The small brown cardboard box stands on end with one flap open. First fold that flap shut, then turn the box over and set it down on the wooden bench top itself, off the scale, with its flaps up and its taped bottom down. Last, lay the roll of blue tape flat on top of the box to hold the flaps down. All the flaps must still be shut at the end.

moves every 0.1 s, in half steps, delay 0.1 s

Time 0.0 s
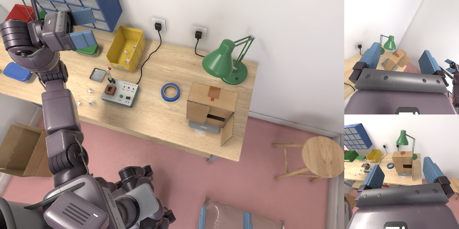C571 R523637232513509599599494488094e535684119 L441601346597507524525475407094e365675357

hold
R502504502 L502506500
R503510507500500500493 L508514503499500504494
R508518512 L515528509499498506500
R511528518500500500484 L521542510497498508488
R516540525 L528558513496498511500
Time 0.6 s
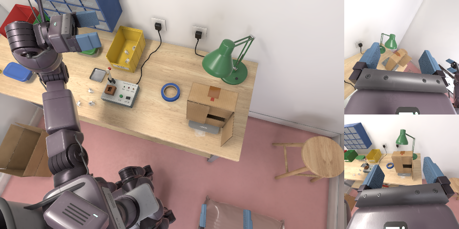C571 R524639234513509599599494488094e535686119 L443605347596510525527475407094e365677357

R521548532498500500482 L538572517495496515481
R524556537 L543582520495496517500
R526560539498500500490 L545588520495496519492
R527564541 L545594522494496521500
R527564541498500500491 L545594522494496521493
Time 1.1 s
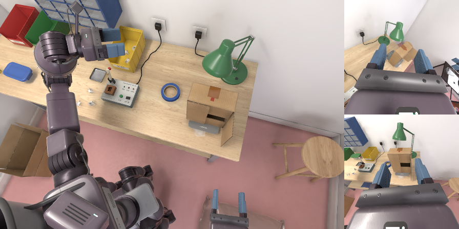C571 R530654243513510599599494488059e537695125 L454626352593526527534476409067e365684357

R526564539 L547594523493494519500
R526564539500500500490e498538522 L547594521493494519493
R527564541500500500500e498536522 L545594520495496519500
R527562541498500500491e495536526 L543592520495496519495
R528562539e495536526 L539594519495496517500
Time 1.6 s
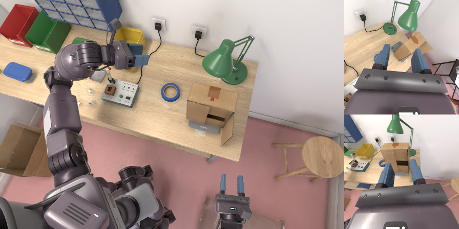C571 R538671255512511599599493488034e537707132 L467652358585544529542478412048e363688357

R526564539498500500490 L536596516497496518500
R527566541 L534600514497496516500
R527562541498500500491 L530598513500496514500
R526564539 L523600510500496512500e500514498
R526562539500500500495 L519600507500498510497e496522497
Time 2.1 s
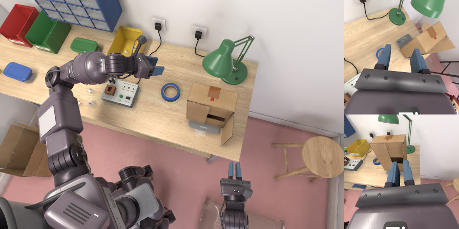C571 R545689266512513598599493489012e536716139 L476678362576557531549483414048e364690357

R525564541498498502500 L517604505500498510497
R527566543495496503495 L517606507502496511497
R525562543493494503500 L517602507503496509500
R523562543493492505500e515478529 L517600505503498509500
R521562544491488506500e519464532 L517602505502498511500
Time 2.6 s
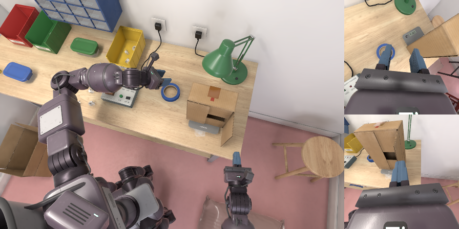C571 R552706277508517598600494493000e536720147 L481706364569563534552488416045e365698356

R523564545488486508500e517470542 L517604507502496511500
R523564545486484510500e507494552 L517602507503496509500
R521564544484482509500 L517604505503498509500
R518560546486480510500 L517600505502498511500
R517556542488482508500 L515592507500496510500
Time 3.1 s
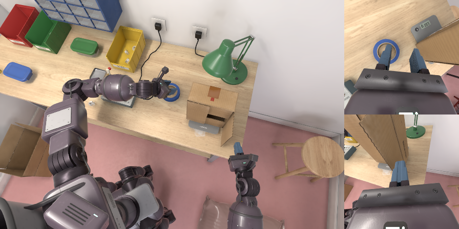C571 R558723290492528596600503508000e538717160 L486735366562569538555495417045e370713354

R514548535489484506500 L513578504501498506500
R511540528491488506500 L511566504501498506500
R508528522493492505500 L508550503501498504500
R507520516495494503500 L504534501502500502500
R505510507 L502518500502500502500
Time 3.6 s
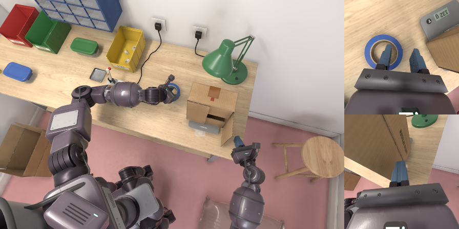C571 R561734298478535591598510520000e535721175 L489753367557572539557499418045e376723350

hold
R500502500
hold
hold
R494498501 L502504498
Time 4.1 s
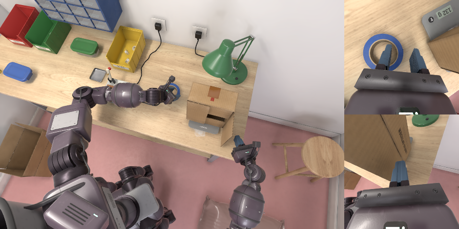C571 R561735299477535591597510520000e534721178 L489754367557572540557500418045e376725350

R482498501 L506512499
R465498504498498500500 L510522500
R450498509 L510530500
R441498514 L508534499
R436498517 L502534500500500500460
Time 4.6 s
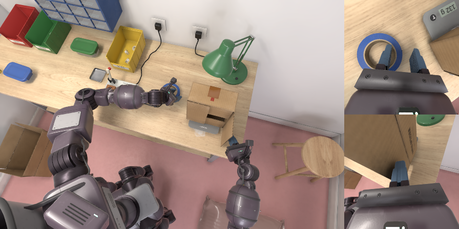C571 R552735300476536590597510521000e535721176 L492759367557572540557500418045e378727348

R441498524500496500500 L500528500500500500460e499508496
R447498535500494500500 L500520500500500500460e500504498
R458500543500494500500 L500512500
R467500547500492500500 L500506500500500500460
R477500547500490500500
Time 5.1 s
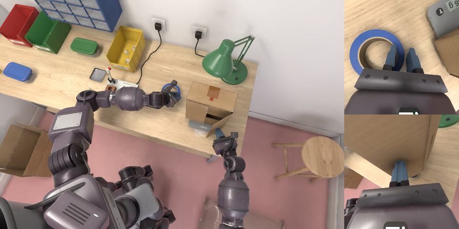C571 R538735309473536589596510525000e534721181 L492765367557572540557500418020e378730347

R487500549500490500500 L500502500
R495500542500492500500 L500496500
R497500530500494500500 L500488500
R497500506 L500472500
R495498483 L500456500
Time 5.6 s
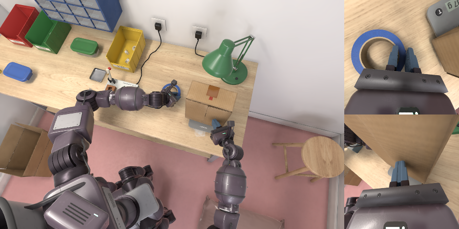C571 R536735319466536587594510532000e530721194 L492763367557572540557500418019e378730347

R493500470 L500456500
R491500470 L500468500500500500500
R494502479 L500484500
L500492500
hold
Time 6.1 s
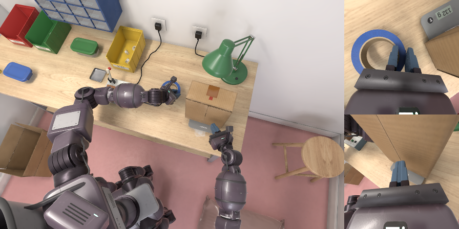C571 R534735313467536587594510532000e532722188 L492755367557572540557500418019e378726349

hold
R502500500 L500500502
R511502498504500501500 L500500512500498500500
R523506498506502499500 L499502528500494500500
R543512496510504500500 L497504550500488500500
R562514495514506502500 L498504571500484500500
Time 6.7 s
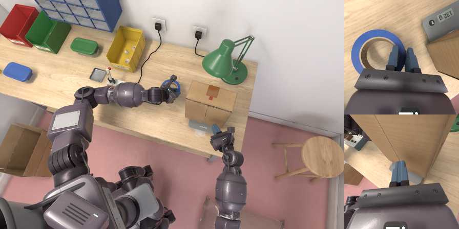C571 R536735313467534588594509532000e531723187 L491755370556572541559500419019e379726350

R572518495518506503500 L495506586500482500500
R575514501520508502500 L495506595502480500500
R569508512518508501500 L493506594502480500500e523490508
R558498527518508501500 L492504592502480500500
R544488540518508501500 L490504590500478500500
